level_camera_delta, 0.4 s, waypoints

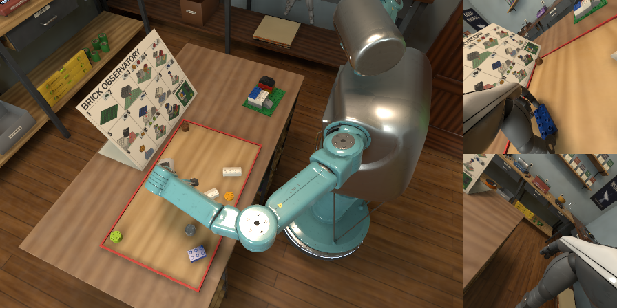R 290 684 1142, 0 100 0, -82 0 57, 96, tips 15 -12 123, 21 106 124, 4 106 125. L -193 871 466, 0 100 1, 27 1 -96, 40, tips 14 -8 118, 15 -84 118, 6 -43 74. Base. Camera 888, 1 83 55, 100 -1 0

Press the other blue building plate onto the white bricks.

R500500500501498500500 L500507500500500500494t501495498i500504498m500500498 B500500500
